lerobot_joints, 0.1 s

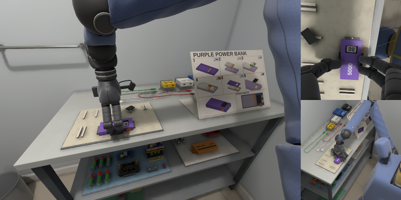R joints 141 21 -104 126 -65 41 17, 504 20 31, 0 -1 -100, -100 -1 0, 42, tips 0 -35 158, 15 30 160, -15 30 160. Torso joints 289. Base. Head -14 28. Camera 142 -25 313, 86 -21 -47, -24 -97 0
{"j1.pos": 140.6, "j2.pos": 21.0, "j3.pos": -104.4, "j4.pos": 125.7, "j5.pos": -65.2, "j6.pos": 40.7, "j7.pos": 16.8, "grip.pos": 28, "thumb_x.pos": 0.0, "thumb_y.pos": -34.6, "thumb_z.pos": 158.1, "index_x.pos": 15.2, "index_y.pos": 29.9, "index_z.pos": 160.2, "middle_x.pos": -15.2, "middle_y.pos": 30.0, "middle_z.pos": 160.5, "t1.pos": 289.2, "forward.pos": 0.0, "left.pos": 0.0, "turn_left.pos": 0.0, "pan.pos": -14.0, "tilt.pos": 27.9}

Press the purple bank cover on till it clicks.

{"j1.pos": 140.4, "j2.pos": 21.0, "j3.pos": -104.5, "j4.pos": 125.6, "j5.pos": -65.2, "j6.pos": 40.4, "j7.pos": 16.8, "grip.pos": 25, "thumb_x.pos": 0.0, "thumb_y.pos": -32.0, "thumb_z.pos": 159.1, "index_x.pos": 15.2, "index_y.pos": 29.3, "index_z.pos": 160.2, "middle_x.pos": -15.2, "middle_y.pos": 28.2, "middle_z.pos": 160.5, "t1.pos": 289.2, "forward.pos": 0.0, "left.pos": 0.1, "turn_left.pos": 0.0, "pan.pos": -14.0, "tilt.pos": 27.9}
